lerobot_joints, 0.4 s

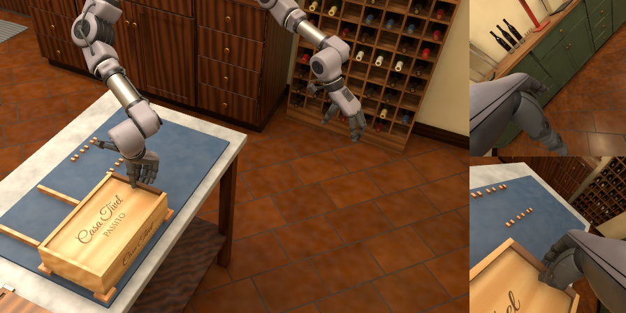R joints -5 40 73 62 -86 -125, 267 -536 110, 6 -24 -97, -34 91 -24, 11, tips 15 31 125, 21 58 127, 5 56 126, -11 53 121, -29 51 110. L joints 29 -13 50 160 43 -167, 617 15 160, 0 0 -100, -100 0 0, 96, tips 15 12 123, 26 -105 124, 5 -106 125, -16 -106 122, -40 -102 103. Torso joints 682. Base. Camera 1063 -1147 1115, -44 59 -68, 78 63 5
{"right_j1.pos": -5.5, "right_j2.pos": 40.5, "right_j3.pos": 73.1, "right_j4.pos": 61.6, "right_j5.pos": -85.7, "right_j6.pos": -125.1, "right_grip.pos": 12, "right_thumb_x.pos": 15.3, "right_thumb_y.pos": 30.9, "right_thumb_z.pos": 124.9, "right_index_x.pos": 21.4, "right_index_y.pos": 57.9, "right_index_z.pos": 126.6, "right_middle_x.pos": 5.0, "right_middle_y.pos": 56.5, "right_middle_z.pos": 125.8, "right_ring_x.pos": -11.3, "right_ring_y.pos": 53.3, "right_ring_z.pos": 121.1, "right_little_x.pos": -28.8, "right_little_y.pos": 50.7, "right_little_z.pos": 109.7, "left_j1.pos": 29.2, "left_j2.pos": -13.5, "left_j3.pos": 49.8, "left_j4.pos": 160.4, "left_j5.pos": 43.4, "left_j6.pos": -167.4, "left_grip.pos": 100, "left_thumb_x.pos": 15.0, "left_thumb_y.pos": 12.0, "left_thumb_z.pos": 123.1, "left_index_x.pos": 25.9, "left_index_y.pos": -105.4, "left_index_z.pos": 124.4, "left_middle_x.pos": 5.0, "left_middle_y.pos": -106.2, "left_middle_z.pos": 125.3, "left_ring_x.pos": -16.1, "left_ring_y.pos": -106.3, "left_ring_z.pos": 121.7, "left_little_x.pos": -39.7, "left_little_y.pos": -102.0, "left_little_z.pos": 103.2, "t1.pos": 682.0, "forward.pos": 0.0, "left.pos": 0.0, "turn_left.pos": 0.0}

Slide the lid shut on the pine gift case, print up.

{"right_j1.pos": -5.8, "right_j2.pos": 40.9, "right_j3.pos": 74.0, "right_j4.pos": 61.8, "right_j5.pos": -85.7, "right_j6.pos": -124.4, "right_grip.pos": 17, "right_thumb_x.pos": 15.2, "right_thumb_y.pos": 27.0, "right_thumb_z.pos": 123.9, "right_index_x.pos": 21.5, "right_index_y.pos": 61.3, "right_index_z.pos": 125.6, "right_middle_x.pos": 5.0, "right_middle_y.pos": 60.6, "right_middle_z.pos": 124.8, "right_ring_x.pos": -11.4, "right_ring_y.pos": 57.4, "right_ring_z.pos": 121.2, "right_little_x.pos": -30.0, "right_little_y.pos": 55.4, "right_little_z.pos": 109.7, "left_j1.pos": 29.2, "left_j2.pos": -13.5, "left_j3.pos": 49.7, "left_j4.pos": 160.3, "left_j5.pos": 43.4, "left_j6.pos": -167.3, "left_grip.pos": 100, "left_thumb_x.pos": 15.0, "left_thumb_y.pos": 11.9, "left_thumb_z.pos": 123.1, "left_index_x.pos": 25.9, "left_index_y.pos": -105.4, "left_index_z.pos": 124.4, "left_middle_x.pos": 5.0, "left_middle_y.pos": -106.2, "left_middle_z.pos": 125.3, "left_ring_x.pos": -16.1, "left_ring_y.pos": -106.3, "left_ring_z.pos": 121.7, "left_little_x.pos": -39.7, "left_little_y.pos": -102.0, "left_little_z.pos": 103.2, "t1.pos": 682.0, "forward.pos": 0.1, "left.pos": -0.2, "turn_left.pos": 0.0}
